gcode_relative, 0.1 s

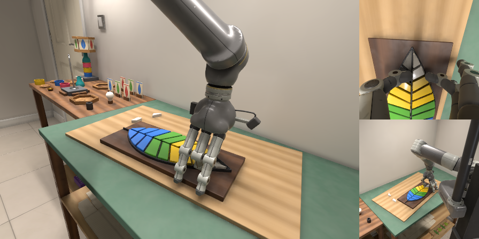R 571 92 43, -4 -3 -100, -76 -64 5, 27, tips 0 -27 158, 30 100 175, 0 24 160, -30 94 176. Base. Camera 356 -275 339, 31 87 -39, 95 -31 6

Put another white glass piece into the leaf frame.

G91 G1 X0.0 Y0.1 Z2.4 A0.0 B0.0 C0.0 S28.8
